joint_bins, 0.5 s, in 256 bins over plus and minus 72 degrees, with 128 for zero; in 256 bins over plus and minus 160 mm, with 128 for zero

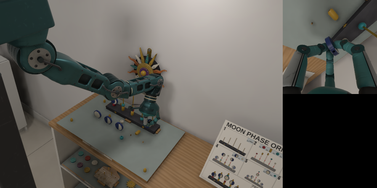R joints 19 44 39 -15 -111 -25, 537 -187 116, 16 -4 -99, 98 8 15, 8, tips 0 -10 150, 16 9 153, -8 4 149. Torso joints 824. Base. Camera -302 -552 952, 72 37 -58, 50 -86 8

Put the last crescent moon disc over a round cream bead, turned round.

120 125 142 97 138 69 0 128 128 128 128 128 128 128 128 128 128 128 128 128
